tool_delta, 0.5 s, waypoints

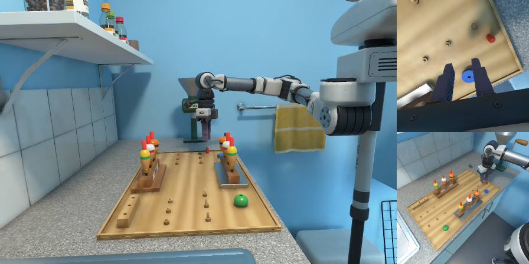R 26 210 987, 0 100 0, 32 0 95, 28. Base. Camera 299, -1 19 98, 100 3 0

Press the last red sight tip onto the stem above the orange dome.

R515557534500500510500 B500500500
